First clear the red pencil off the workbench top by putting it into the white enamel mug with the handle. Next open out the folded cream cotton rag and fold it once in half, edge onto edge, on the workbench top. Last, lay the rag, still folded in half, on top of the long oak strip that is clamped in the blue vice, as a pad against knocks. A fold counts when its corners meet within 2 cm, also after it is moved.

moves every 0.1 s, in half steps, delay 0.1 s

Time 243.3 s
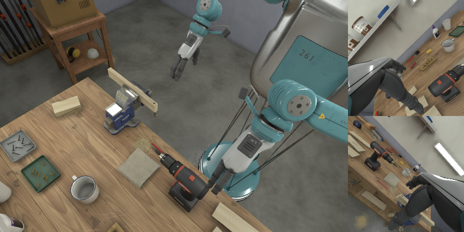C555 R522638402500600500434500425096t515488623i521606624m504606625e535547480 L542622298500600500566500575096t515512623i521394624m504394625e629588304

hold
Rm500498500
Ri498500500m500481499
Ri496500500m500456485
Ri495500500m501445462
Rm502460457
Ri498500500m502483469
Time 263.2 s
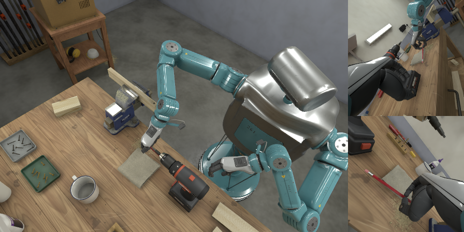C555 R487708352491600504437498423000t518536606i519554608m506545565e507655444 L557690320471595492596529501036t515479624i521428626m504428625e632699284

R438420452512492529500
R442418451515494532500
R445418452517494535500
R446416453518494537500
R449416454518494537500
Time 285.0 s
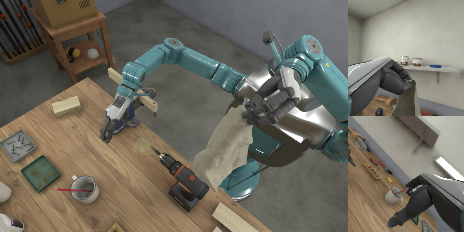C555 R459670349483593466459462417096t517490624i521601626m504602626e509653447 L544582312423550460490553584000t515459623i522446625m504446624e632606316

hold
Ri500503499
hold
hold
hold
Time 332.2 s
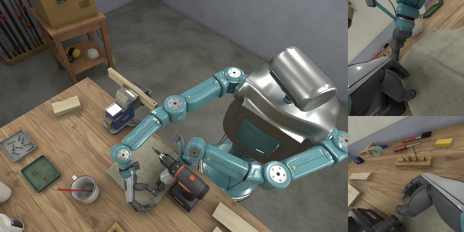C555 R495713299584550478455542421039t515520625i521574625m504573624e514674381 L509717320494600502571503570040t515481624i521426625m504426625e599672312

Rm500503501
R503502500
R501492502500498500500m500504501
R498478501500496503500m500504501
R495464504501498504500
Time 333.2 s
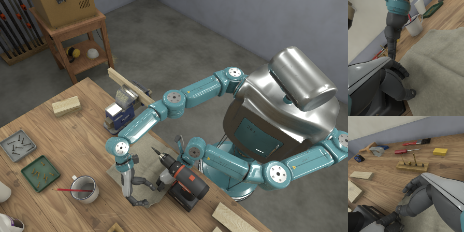C555 R491704303580557483454541421040t515520625i521574625m504575626e513668383 L509717320494600502571503570040t515480625i521426625m504426625e599672312

R498500501 Lt500501500
hold
hold
R505516496503500500500
R508528491
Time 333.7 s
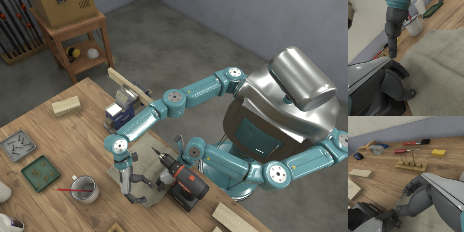C555 R490703304580559485454541421040t515520625i521574625m504575626e513667383 L509717320494600502571503570040t515481625i521426625m504426625e599672312

R513532485500502497500 Lt500501499
R515526483498504494500
R517520482495504486500
R515514481491506482500
R514514482492508483500
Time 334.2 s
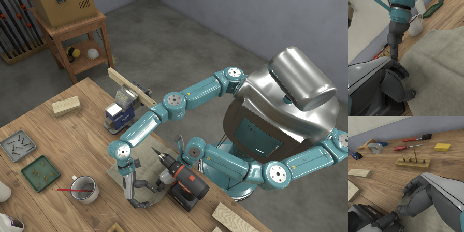C555 R494709301582555483455543422040t515520625i521574625m504575626e514671381 L509717320494600502571503570040t515481624i521426625m504426625e599672312

R510514487497508487500 Lt500501501
R507514492501508489500
R504512495503508490500
R499508498
hold
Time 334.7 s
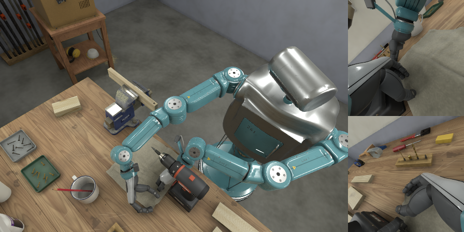C555 R496712297586544475455546424040t515520625i521574625m505574626e515675380 L509717320494600502571503570040t515481624i521426625m504426625e599672312

Rm499501500 Lt500501500
hold
hold
R498506501498500501500m499502500
R494506502495498504500
R490504503498498507500m499503500
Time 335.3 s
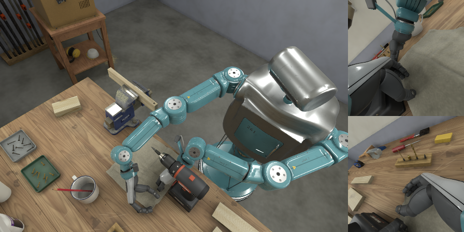C555 R496712297586544474454546424039t515520625i521574625m505573625e515676381 L509717320494600502571503570040t515481624i521426625m504426625e599672312

R487502503503500510500
R485502504506500511500m498504501
R485504507506500511500
R490504503506500508500m499504501
R492504503
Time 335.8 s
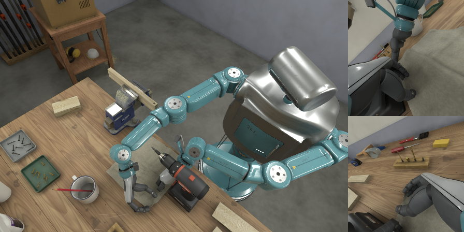C555 R493713298583550476452542423039t515520625i521574625m504573625e515674380 L509717320494600502571503570040t515481624i521426625m504426625e599672312

hold
hold
R495490504
R494476505501500502500m499505501
R490464510500498503500m500502500
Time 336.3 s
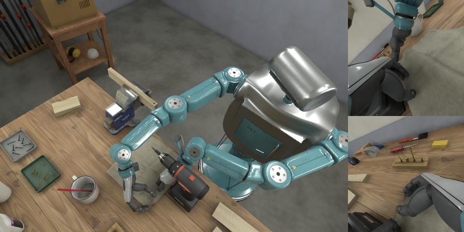C555 R493712298582552476451543424040t515520625i521574625m504575625e515673380 L509717320494600502571503570040t515481624i521426625m504426625e599672312

R488460520502496506500m501498500
R481464535507492509500 Lt500501501
R480474543513488513500
R486488531510492510500
R496496511 Lt500501500
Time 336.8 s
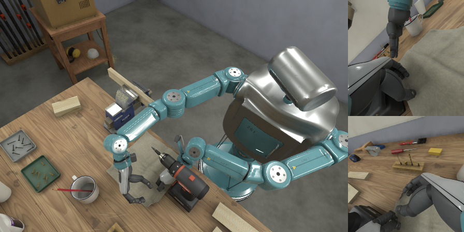C555 R489704305579559483452543424040t515520625i521574625m504575626e513667383 L509717320494600502571503570040t515481625i521426625m504426625e599672312

hold
hold
hold
hold
R499486506509500508500
R500470513516504518500
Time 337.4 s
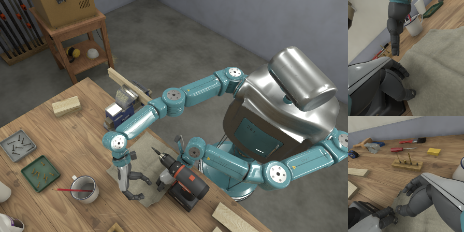C555 R488703307578561486452544424040t515520625i521574625m504575626e512666384 L509717320494600502571503570040t515481625i521426625m504426625e599672312

R499456518520506525500
R497456522522506528500
R495460526522506531500e493444533 Lt500501500
R491470535519504534500e493446543
R482484549511500537500
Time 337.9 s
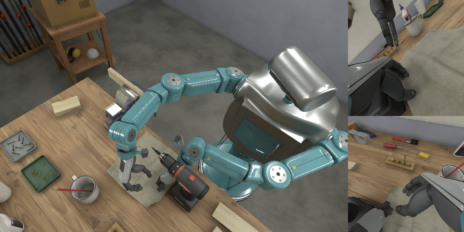C555 R487693313560580495437543435040t515520625i521574625m504575626e509655393 L509717320494600502571503570040t515481625i521426625m504426625e599672312

R475500560504498538500
R470518566498496537500
R468528570495492536500
R470536572495492536500
R471538570497492538500
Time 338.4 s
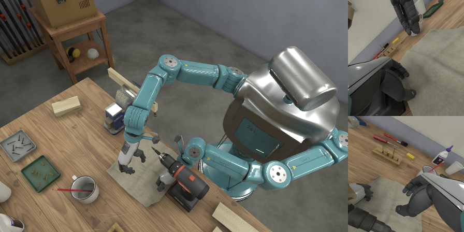C555 R478697330529596497428520434040t515520625i521574625m504575626e505650414 L509717320494600502571503570040t515481624i521426625m504426625e599672312

R470544566502494539500e501508573
R470546559508498537500e503508553
R474540545512500531500
R483530533512502526500 Lt500501500
R491518517508502517500
